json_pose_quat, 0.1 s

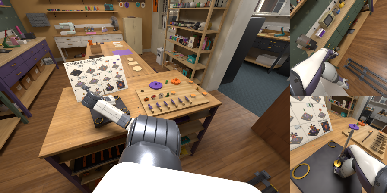R 412 -623 49, 31 -26 -92, -57 -82 4, 13, tips 15 27 124, 15 65 125, 6 45 62, -10 43 56, -22 42 51. L 555 313 247, 0 0 -100, -100 0 0, 96, tips 15 12 123, 21 -106 124, 4 -106 125, -13 -107 122, -28 -104 102. Base. Head -81 37. Camera 65 -86 577, 13 -78 -61, -99 -16 0
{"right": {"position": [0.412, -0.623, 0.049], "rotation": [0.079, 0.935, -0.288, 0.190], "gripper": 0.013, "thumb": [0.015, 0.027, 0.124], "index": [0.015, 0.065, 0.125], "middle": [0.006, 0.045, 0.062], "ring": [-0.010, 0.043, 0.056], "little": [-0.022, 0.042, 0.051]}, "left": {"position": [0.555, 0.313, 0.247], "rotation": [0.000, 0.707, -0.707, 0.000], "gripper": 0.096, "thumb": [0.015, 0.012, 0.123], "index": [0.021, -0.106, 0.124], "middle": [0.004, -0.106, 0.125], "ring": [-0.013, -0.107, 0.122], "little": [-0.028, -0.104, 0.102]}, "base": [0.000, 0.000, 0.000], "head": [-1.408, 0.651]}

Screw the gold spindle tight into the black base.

{"right": {"position": [0.411, -0.623, 0.049], "rotation": [0.058, 0.957, -0.215, 0.188], "gripper": 0.017, "thumb": [0.015, 0.023, 0.124], "index": [0.015, 0.068, 0.125], "middle": [0.006, 0.045, 0.063], "little": [-0.021, 0.042, 0.051]}, "left": {"position": [0.555, 0.313, 0.248]}, "head": [-1.406, 0.652]}
